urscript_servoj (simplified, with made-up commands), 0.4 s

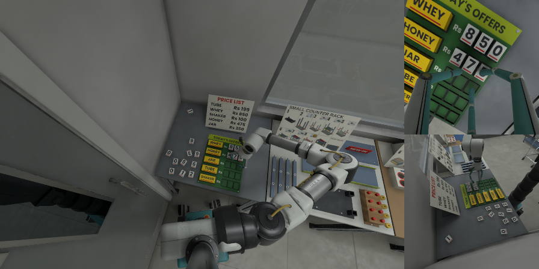R joints 77 70 -107 110 -104 59 -27, 392 -290 37, 5 8 -100, -34 -94 -9, 53, tips 0 -34 200, 27 14 196, -30 17 200. Torso joints 448. Base. Camera 39 -16 1154, 45 -5 -89, -12 -99 0
servoj([1.3417, 1.2246, -1.8722, 1.9133, -1.8170, 1.0269, -0.4673])
rq_move(178)
set_thumb([0.000, -0.034, 0.200])
set_index([0.027, 0.014, 0.196])
set_middle([-0.030, 0.017, 0.200])
set_torso([0.448])
set_base([0.000, 0.000, 0.0000])

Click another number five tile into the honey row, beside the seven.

servoj([1.3072, 1.2044, -1.8844, 1.8709, -1.8098, 0.9895, -0.4899])
rq_move(171)
set_index([0.033, 0.019, 0.202])
set_middle([-0.029, 0.018, 0.199])
set_torso([0.447])
set_base([0.000, 0.000, 0.0006])
